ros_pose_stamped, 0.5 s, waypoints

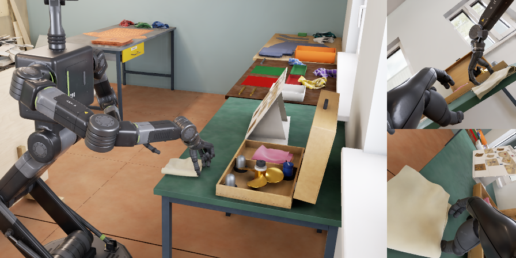R 572 33 817, 24 -3 -97, 13 99 0, 60, tips 15 9 124, 24 84 125, 6 84 125, -10 40 66, -21 39 59. L 363 153 836, 87 -14 -47, -47 7 -88, 60, tips 15 -9 124, 24 -84 125, 6 -84 125, -10 -40 66, -21 -40 59. Base. Camera 930 -1431 1556, -24 90 -36, 96 27 2
right_pose: {position: {x: 0.5722, y: 0.0328, z: 0.8172}, orientation: {x: 0.065, y: 0.990, z: -0.006, w: 0.122}}
right_gripper: {position: 0.0599}
right_thumb: {thumb_x: 0.0148, thumb_y: 0.0093, thumb_z: 0.1244}
right_index: {index_x: 0.0237, index_y: 0.0843, index_z: 0.1253}
right_middle: {middle_x: 0.0061, middle_y: 0.0843, middle_z: 0.1250}
right_ring: {ring_x: -0.0101, ring_y: 0.0404, ring_z: 0.0655}
right_little: {little_x: -0.0213, little_y: 0.0395, little_z: 0.0592}
left_pose: {position: {x: 0.3632, y: 0.1526, z: 0.8364}, orientation: {x: -0.561, y: 0.650, z: -0.391, w: 0.333}}
left_gripper: {position: 0.0598}
left_thumb: {thumb_x: 0.0149, thumb_y: -0.0092, thumb_z: 0.1244}
left_index: {index_x: 0.0237, index_y: -0.0839, index_z: 0.1253}
left_middle: {middle_x: 0.0063, middle_y: -0.0841, middle_z: 0.1250}
left_ring: {ring_x: -0.0099, ring_y: -0.0399, ring_z: 0.0662}
left_little: {little_x: -0.0215, little_y: -0.0396, little_z: 0.0590}
base: {forward: 0.0000, left: 0.0000, turn_left: 0.000}

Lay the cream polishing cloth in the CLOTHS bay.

right_pose: {position: {x: 0.5722, y: 0.0324, z: 0.8172}, orientation: {x: 0.065, y: 0.990, z: -0.006, w: 0.122}}
right_gripper: {position: 0.0598}
right_thumb: {thumb_x: 0.0149, thumb_y: 0.0097, thumb_z: 0.1243}
right_index: {index_x: 0.0237, index_y: 0.0844, index_z: 0.1254}
right_middle: {middle_x: 0.0060, middle_y: 0.0845, middle_z: 0.1250}
right_ring: {ring_x: -0.0102, ring_y: 0.0404, ring_z: 0.0656}
right_little: {little_x: -0.0210, little_y: 0.0395, little_z: 0.0592}
left_pose: {position: {x: 0.4022, y: 0.0602, z: 0.8111}, orientation: {x: -0.572, y: 0.637, z: -0.385, w: 0.345}}
left_gripper: {position: 0.0596}
left_thumb: {thumb_x: 0.0149, thumb_y: -0.0099, thumb_z: 0.1244}
left_index: {index_x: 0.0236, index_y: -0.0835, index_z: 0.1252}
left_middle: {middle_x: 0.0062, middle_y: -0.0837, middle_z: 0.1250}
left_ring: {ring_x: -0.0099, ring_y: -0.0400, ring_z: 0.0656}
left_little: {little_x: -0.0212, little_y: -0.0395, little_z: 0.0584}
